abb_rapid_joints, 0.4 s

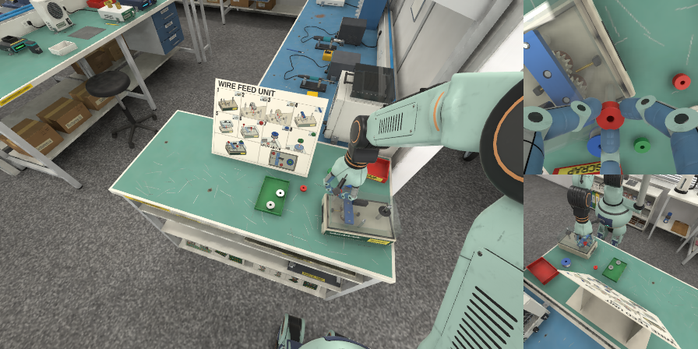R joints -13 24 108 -2 41 -26, 449 107 942, 0 0 -100, 76 66 0, 19, tips 0 -18 146, 15 9 146, -15 8 146. Torso joints 284. Base. Camera 41 232 1525, 55 18 -82, 31 -95 0
MoveAbsJ [-13.0,24.3,107.6,-2.3,40.8,-26.3], vmax, fine, tool0;
g_MoveTo 18.9;
Set_thumb [0.0,-17.8,145.9];
Set_index [14.6,9.0,146.1];
Set_middle [-15.2,8.2,146.0];
Set_torso [284.4];
Set_base [0.0,0.0,0.0];

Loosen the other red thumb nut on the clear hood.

MoveAbsJ [-12.9,24.3,107.6,-1.8,40.9,-81.7], vmax, fine, tool0;
g_MoveTo 4.4;
Set_thumb [0.0,-7.3,141.0];
Set_index [0.4,-0.1,137.9];
Set_middle [0.7,0.3,137.1];
